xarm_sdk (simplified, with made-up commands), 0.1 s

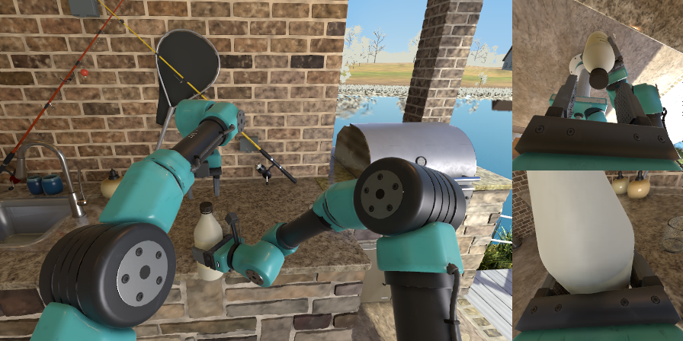R 673 -91 166, 79 60 -14, 60 -80 0, 73. L 674 -93 340, 0 0 -100, -6 -100 0, 56. Camera 58 -30 640, 88 -30 -37, -32 -95 0
right.set_servo_cartesian([673.5, -90.9, 166.2, -179.2, -81.9, 36.4])
right.set_gripper_position(659)
left.set_servo_cartesian([674.3, -92.6, 340.4, -179.8, -0.3, -3.6])
left.set_gripper_position(506)

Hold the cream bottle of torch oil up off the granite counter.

right.set_servo_cartesian([673.7, -91.2, 167.1, -179.2, -82.0, 36.5])
right.set_gripper_position(621)
left.set_servo_cartesian([674.2, -92.5, 340.6, -179.8, -0.3, -3.6])
